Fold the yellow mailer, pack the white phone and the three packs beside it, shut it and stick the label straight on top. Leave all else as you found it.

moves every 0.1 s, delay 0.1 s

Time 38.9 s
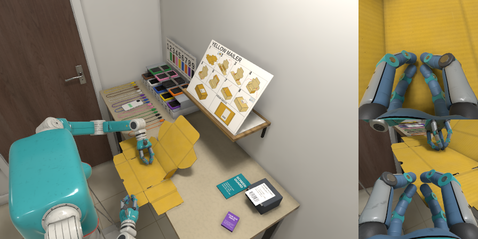C540 R439753403491507599571570502013t500487623i513500623m500513624r487500623e433744278 L460756461529570435454450426013t500513624i512500623m500487623r487500623e378742515

R464526524506505501500e448542523
R470529530504506501500e452539530
R474530534503506500500e453534535 Lr476500506
R477530536503506500500e449529540
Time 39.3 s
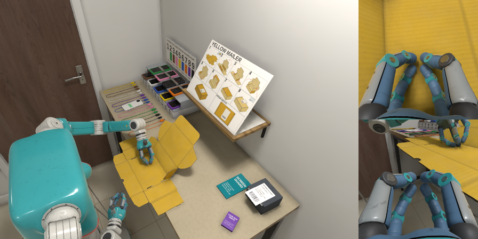C540 R425764415499499600571570501013t500487623i513500623m500513624r487500623e412761291 L460756460529570435454450426013t500513624i512500623m500487623r487500623e378742515

R486526539502505500500e460525543
R499518540501504500500
R511509540
R519501539
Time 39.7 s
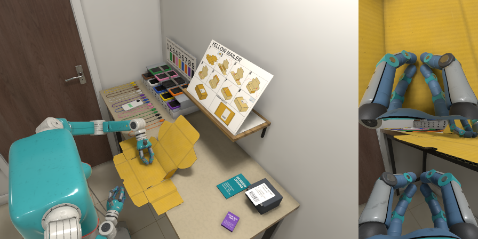C540 R423772433505496600571570499013t500487623i513500623m500513624r487500623e403770309 L460756460529570435454450426013t500513624i512500623m500487623r487500623e378742515

R514488527499500500500
R504476512497500500500 Lm500479505
R499469503495500501500
R500465501493500501500
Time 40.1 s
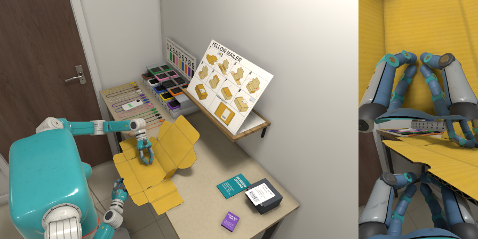C540 R426764440505500600570571497013t500487623i512500622m500513624r487500623e392772322 L460756460529570435454450426014t500513624i512500623m500486623r487500623e378742515

R505465504489498500500
R511468506485497499500i503500501
R517473509483496500500e517505547
R521478511481496500500i504500502e539507546
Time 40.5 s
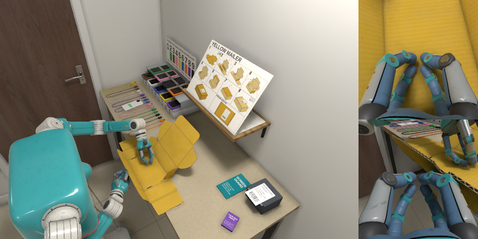C540 R430752442501519598570569485013t500487623i511500622m500513624r487500623e388773339 L460756460529570435454450426014t500513624i512500623m500486623r487500623e378742515

R521484511481495499500i505500502e557506539 Lm500480505
R521488510482493499500e562501535
R519492508483491499500i507500502e565496528 Lm500481506
R518494507483490498500i508500503e566491523 Lr477500506
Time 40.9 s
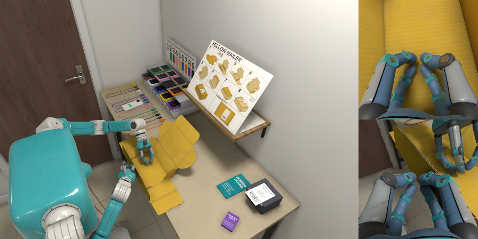C540 R438747445493544589573564475012t500487623i511500622m500512623r487500623e412773353 L460756460529570435454450426014t500513624i512500623m500486623r487500623e378742515

R517497506483490497500m500501500e561487521
R518499506484490497500i502500501m500504501e560483516
R519503507485489497500i498500499e559480510 Lm500481505
R520506507486489497500i497500498m500507502e554477506
